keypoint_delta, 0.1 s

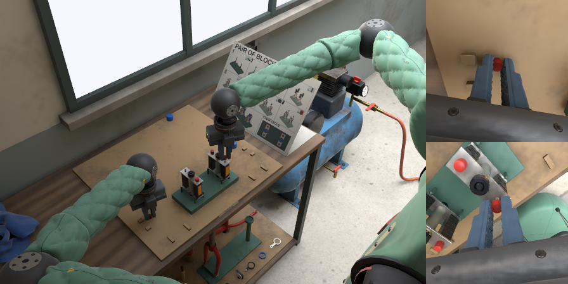R 30 898 944, 0 100 0, 96 0 27, 12. L -210 1023 807, 0 100 0, 88 0 48, 11. Camera 1050, -1 66 75, 100 1 0

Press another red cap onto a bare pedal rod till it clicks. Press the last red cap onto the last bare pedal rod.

R501500500511500504489500498 L500500499491499496511499507
